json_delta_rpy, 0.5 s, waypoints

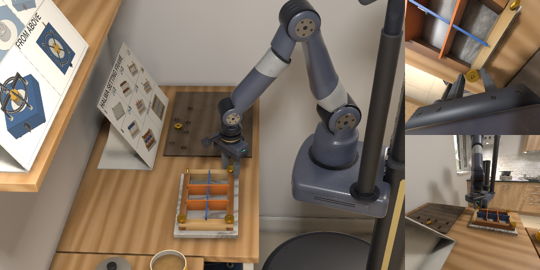R 359 176 914, 0 0 -100, 88 -48 0, 39. Base. Camera -83 1519 2138, 29 -74 -61, -94 -34 -4

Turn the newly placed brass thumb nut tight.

{"arm": {"position": {"x": 0.6, "y": -0.1, "z": 0.3}, "rotation": {"roll": -0.1, "pitch": 0.1, "yaw": 21.9}, "grip": 0.00}, "base": {"forward": 0.3, "left": -0.1, "turn_left": 0.0}}
